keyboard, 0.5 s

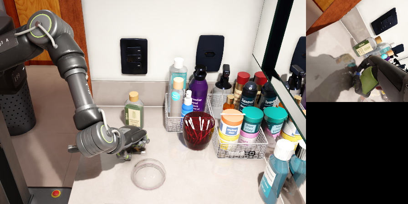R -48 626 638, 31 95 10, 31 -20 93, 5, tips 18 36 98, 21 65 97, 6 50 71, -12 46 64, -26 44 58. Camera 630, 1 58 82, 100 -1 0

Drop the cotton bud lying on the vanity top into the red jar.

> f1 x1
